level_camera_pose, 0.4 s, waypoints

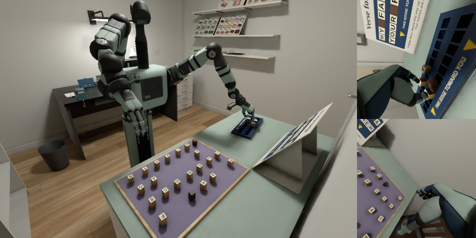R -137 258 468, 0 100 0, 66 0 -75, 81, tips 13 -10 103, 18 89 104, 3 90 105, -11 90 102. L 468 491 1008, 29 88 37, -78 0 62, 16, tips 13 -20 104, 13 -59 105, 5 -37 62, -8 -34 56. Base. Camera 561, 0 45 89, 100 1 0
R466565367500600500566500425081t500500500i500500500m500500500r500500500 L617623502529588537422500562016t500500500i500500500m500500500r500500500 B500500500

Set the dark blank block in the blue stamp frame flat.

L617631502529588538421499561016t500499500i500502500m500500499
